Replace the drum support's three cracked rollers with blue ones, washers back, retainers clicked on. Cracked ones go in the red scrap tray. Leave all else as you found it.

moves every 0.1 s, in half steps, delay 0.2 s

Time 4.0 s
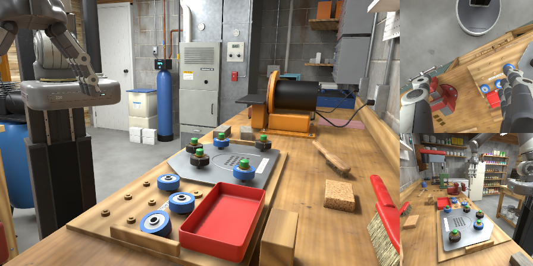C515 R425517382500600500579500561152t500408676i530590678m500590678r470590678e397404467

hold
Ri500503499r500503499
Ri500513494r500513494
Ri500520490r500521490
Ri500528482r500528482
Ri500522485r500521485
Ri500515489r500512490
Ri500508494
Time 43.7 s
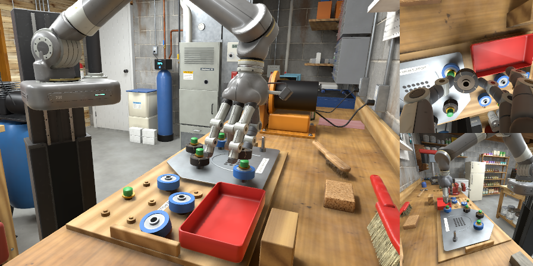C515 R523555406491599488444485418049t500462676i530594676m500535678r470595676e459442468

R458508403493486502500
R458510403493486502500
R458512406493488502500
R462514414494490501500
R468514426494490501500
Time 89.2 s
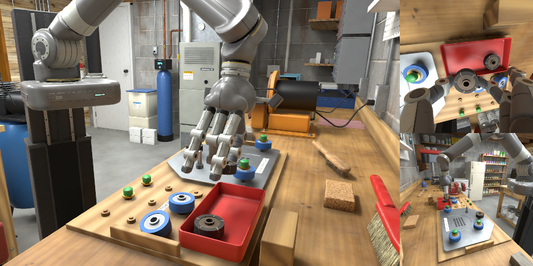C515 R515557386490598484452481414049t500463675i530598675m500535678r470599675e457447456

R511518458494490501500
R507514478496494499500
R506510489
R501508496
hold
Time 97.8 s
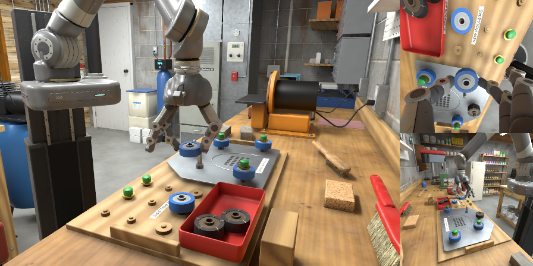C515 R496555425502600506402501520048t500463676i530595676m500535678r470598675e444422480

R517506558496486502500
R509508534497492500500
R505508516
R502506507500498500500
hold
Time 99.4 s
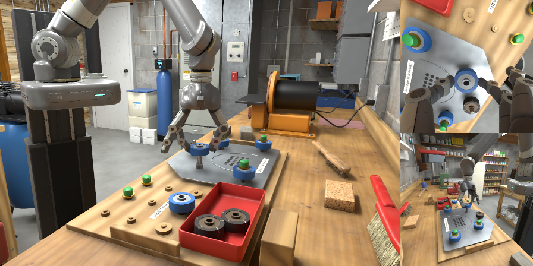C515 R501565442500600500400500505048t500463676i530595676m500535678r470595676e449426487

R500514500
hold
hold
hold
R500498500498498499500t500507499m500489498
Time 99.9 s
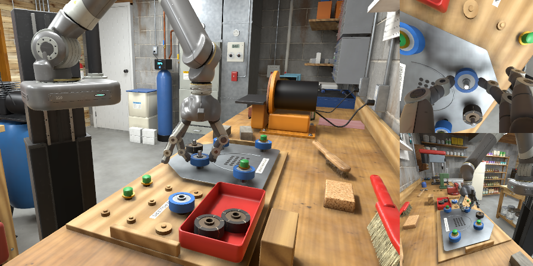C515 R501570442500600500400500505048t500463676i530595676m500535678r470595676e451428486

R500498500500496500500t500501500m500499500
Rt500498500m500501500
R498496499500500500500t500497500m500502500
R498480499500502500500t500496500m500503500
R499464502500504500500t500494500i500508496m500506500r500508496
R499460502i500517491r500517491
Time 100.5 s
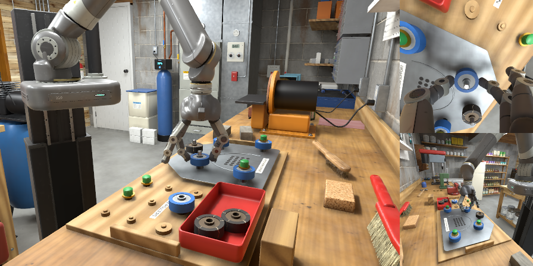C515 R501569442500600500400500504053t500461676i530595676m500537678r470595676e450427486

R499464502i500521487r500519489
R499470512500492500500i500519487r500516490
R496474525500484500500i500513490r500510492
R493480540500476500500i500509492r500508493
R491484551500470500500i500506495r500505496
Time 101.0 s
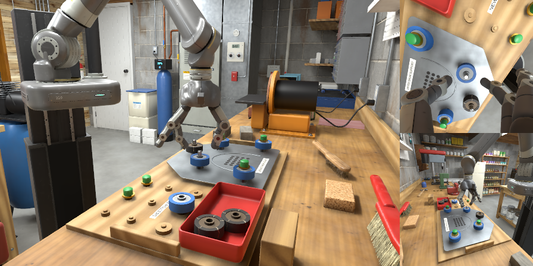C515 R501559444500600500400500501064t500456676i530617663m500542678r470616665e444421489

R492490557499466502500r500505496
R492496557499466502500
R489500557500466500500r500505496
R491504556502466501500r500505496
R493508550502472501500
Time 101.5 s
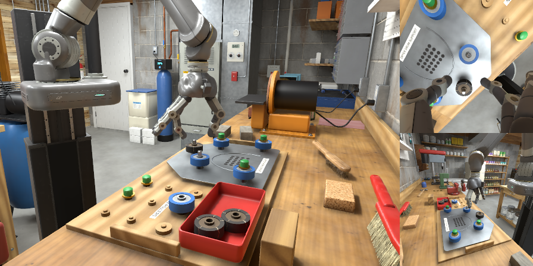C515 R498556458500600499404500471064t500455676i530625657m500543678r470620661e437416494

R494512541500476500500
R495512526500484500500
R498510516500490500500
R498510509
R498508503
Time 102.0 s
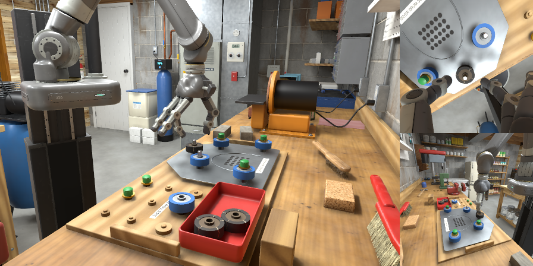C515 R496558470500600499413500450064t500455676i530625657m500543678r470625657e436416496

hold
hold
R500500500
hold
R500504500
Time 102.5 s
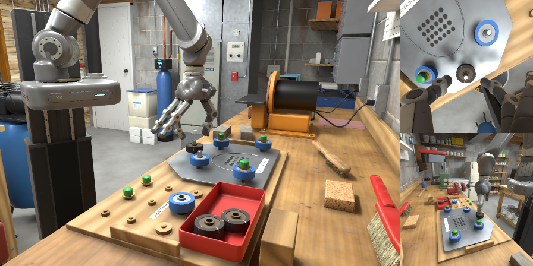C515 R496560470500600499414500449064t500455676i530625657m500543678r470625657e437416496

R500520500
R500540500
R501546498
R498538499t500504500m500496500
R498522499t500505500m500495500
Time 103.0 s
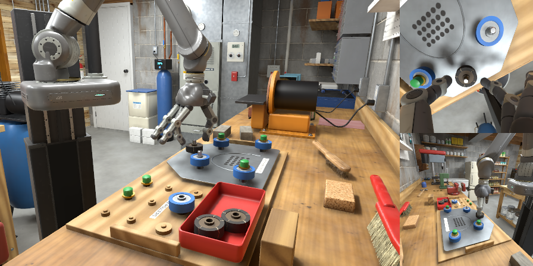C515 R496567470500600499414499449064t500455676i530625657m500543678r470625657e442420496

R500508500m500495500
Rt500505500m500495500
Rt500505500m500495500
Rt500501500m500499500
Rt500506499i500497502m500490498r500497502
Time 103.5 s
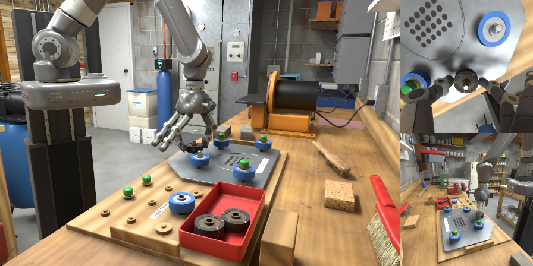C515 R496570470500600499414500449052t500461676i530625657m500537678r470625657e444421495

Rt500512497i500493506m500480494r500493506
Rt500518495i500493506m500472491r500493506
R500498500i500492506m500474492r500492506
R500484500t500519495i500492506m500474492r500492506
R500468500i500492506r500492506
R497454500i500492505r500492505
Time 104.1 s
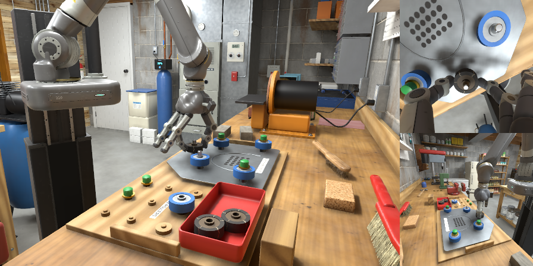C515 R496570470500600499414500449049t500462675i530616664m500534677r470616664e443421495

R498446499i500492505r500492505
R500452500i500492505r500492505e470478493
R501464496502498501500i500492505r500492505e479484492
R504476478500494503500t500518496i500492505r500492504e492494491
R510482457498490503500
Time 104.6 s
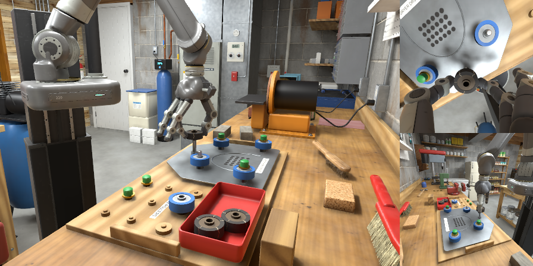C515 R496557470500600500414500449049t500463675i530605672m500534677r470605672e435415495

R516486429496486505500
R519492409495482506500i500499500r500496501
R520496400495478506500
R521500398495478506500
R520502400495478506500t500517496i500498500m500475493
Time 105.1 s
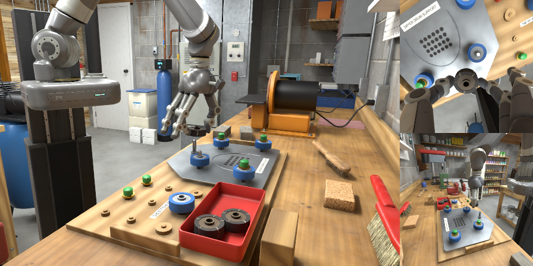C515 R500553452496600497422495438049t500463676i530597676m500535677r470596676e439418488

R520504400494478505500
R519504399492478504500
R519506399492480504500
R520508400492480504500
R520510400492478504500
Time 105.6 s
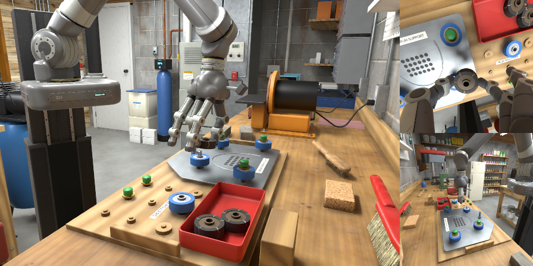C515 R506554424491599490438487423049t500463675i530595676m500535678r470594676e449427476

R519512402492478504500
R519514402492480504500
R518518413493482502500
R515520431493484500500
R509516454493490500500t500516496i500499501m500476493
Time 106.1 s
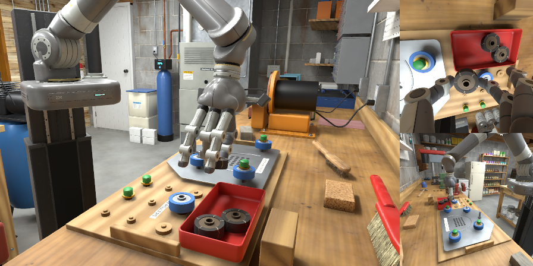C515 R511558396489598482455479413049t500463675i530595676m500535678r470594676e456440463

R504512475496494499500
R503510490
R501508496
hold
hold
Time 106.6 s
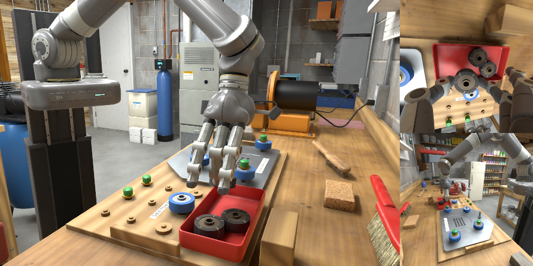C515 R513562387490597478462476411049t500463675i530595676m500535678r470594676e457444459

hold
R500514500500498500500
R501530498
R501542498
R501544498
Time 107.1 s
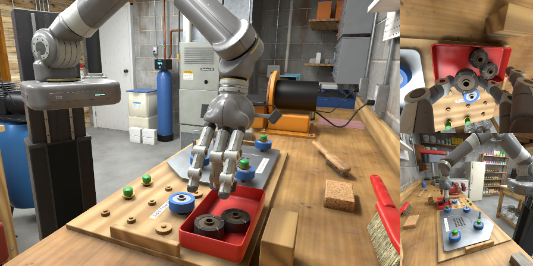C515 R513566386491597478462476410049t500463675i530594677m500535678r470594676e458446459

R499536502
R500524500
R500512500
hold
hold
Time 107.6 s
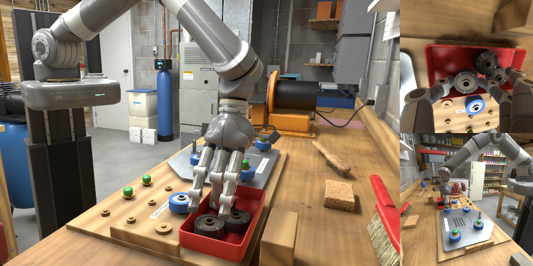C515 R513574386491597478462476411049t500463675i530594677m500535678r470594676e461451457

R500498500500498500500t500512497m500481495
R500498500500496500500t500504499m500494499
R500498500500496500500t500499500m500501500
Rt500498500m500502500
Rt500497500m500503500
R499496502t500496500m500503500
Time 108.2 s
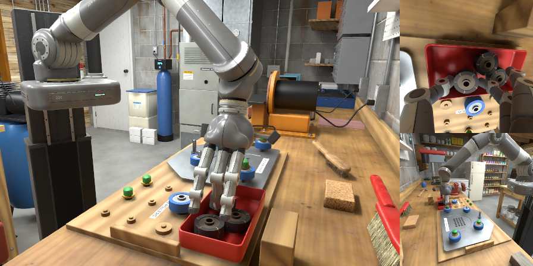C515 R513574386491597478465476410052t500461676i530594677m500537678r470594676e460450457

R499478502500502500500i500504498m500503500r500504498
R500460500500504500500i500515492r500513493
R500454500i500517491r500517491
R498458499500502500500i500516490r500521488
R490468500503508500500i500516489r500514491
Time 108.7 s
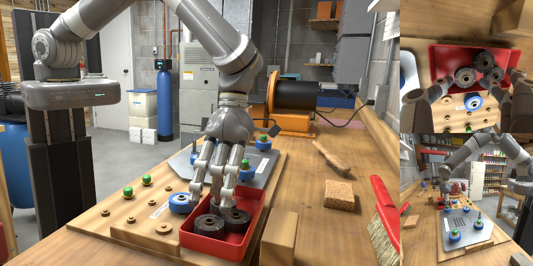C515 R513568386491597478463476410059t500458676i530602673m500540678r470601672e459446459

R480478500506516499500i500513490r500512491
R468484499508524496500i500510492r500508493
R460490497512530494500
R456496499513534492500i500504496
R456500499512536491500r500502499
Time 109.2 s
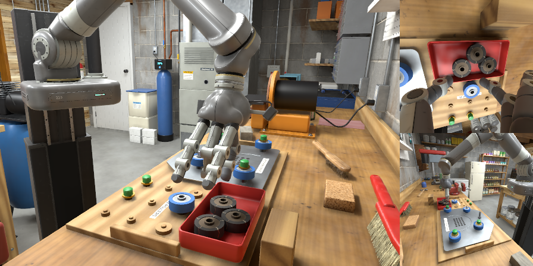C515 R508561386491598484450481416060t500457676i530621660m500540678r470622659e454441457

R456502499509534492500
R456502499509534492500i500503497
R458508499509532492500
R464510498509526492500
R474510501505518494500
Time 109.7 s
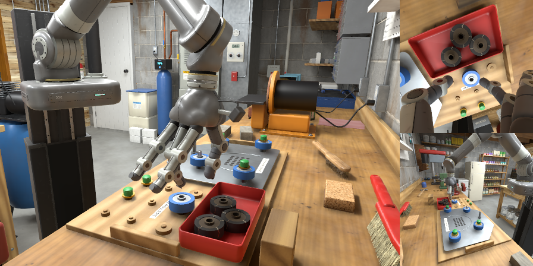C515 R496561386496600496423494436060t500457676i530621660m500540678r470625657e448436453

R484510501502512497500i500503497
R493508500501506498500
R496508499
Ri500503497
hold
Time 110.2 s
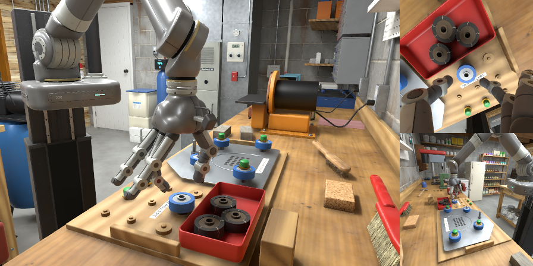C515 R491564386500600500415500447060t500457676i530619662m500540678r470625657e446435451

Ri500503497
R500500500i500503497
R500504500i500503497
R500520500
R500538500
R500544500
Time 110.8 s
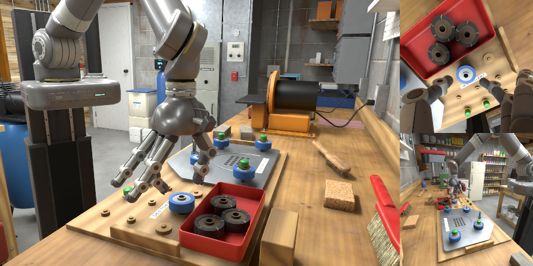C515 R491565386500600500415500447060t500457676i530616664m500540678r470625657e446436451

R500538500t500504500i500509492m500496500
R500522500t500505500m500495500
hold
R498500499t500505500m500495500
Rt500503500i500505496m500495499
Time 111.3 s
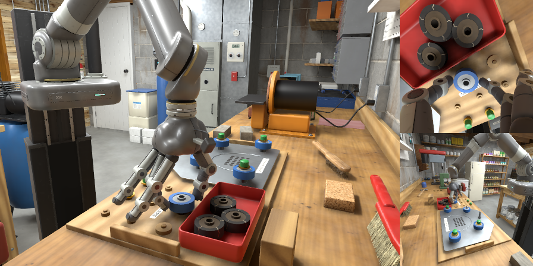C515 R491574386500600500415500447054t500460676i530619662m500537678r470625657e449441448

Rt500509498i500501499m500485496r500497503
Rt500515496i500497502m500475493r500493506
Rt500517495i500492507m500474492r500492507
Rt500518495i500492506m500473492r500492506
R500498500i500492506r500492506
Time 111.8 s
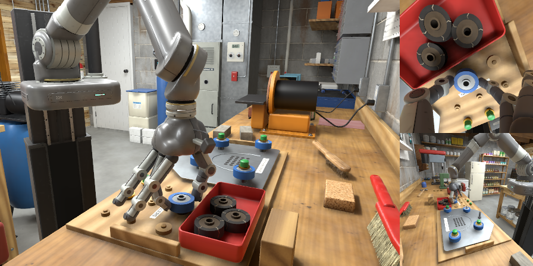C515 R491574386500600500415500447049t500462675i530619662m500535677r470621661e449441448

R500484500i500492505r500492506
R500468500i500492505r500492505
R499462502i500492505r500492505
R499466504i500492505r500496503
R502466521500502500500i500492504r500494503
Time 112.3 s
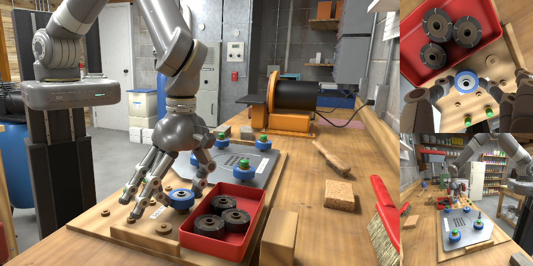C515 R491570386500600500415500447049t500463675i530607670m500535677r470608670e447438450

R505464544500504500500
R506468572500506500500i500496502r500501499
R507474590502508501500i500496502
R507478598502510501500
R507482600500510500500
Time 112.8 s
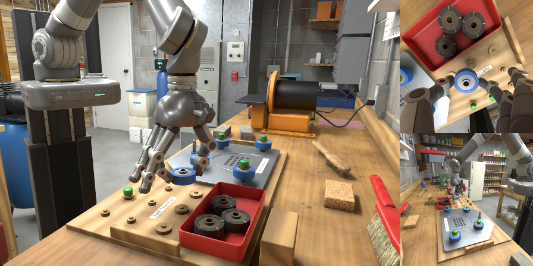C515 R491561399500600500413500450049t500463675i530598675m500535677r470599676e444428461

R506486602500508500500
R507486600502508501500
R507488600502510501500
R507492600502510501500
R507494600502508501500
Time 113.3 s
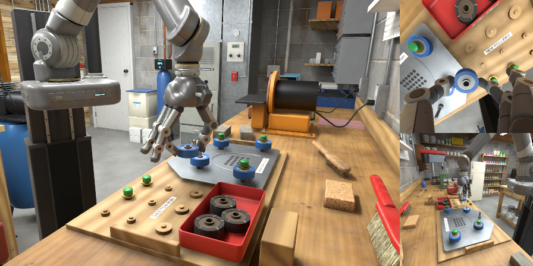C515 R494556427500600500409500458049t500463675i530596676m500535677r470603673e440419478

R507494600500508500500
R507496600500508500500
R507498600502508501500
R507504588502508501500
R504506571502506501500
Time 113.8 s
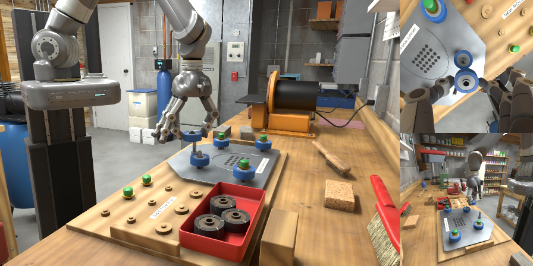C515 R495555455500600500406500466049t500463675i530596676m500535677r470603673e435415492

R504506548502504501500
R501506528
R500506513
R501506506
hold
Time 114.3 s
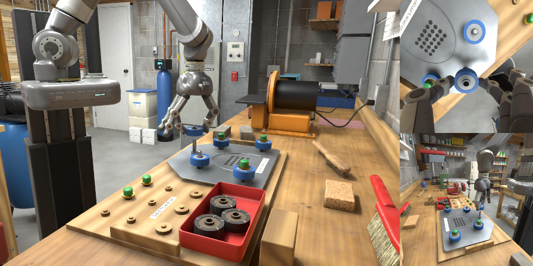C515 R496557470499600500404499471049t500463675i530596676m500535677r470603673e435415498

hold
hold
R500510500
R500520500
R500522497
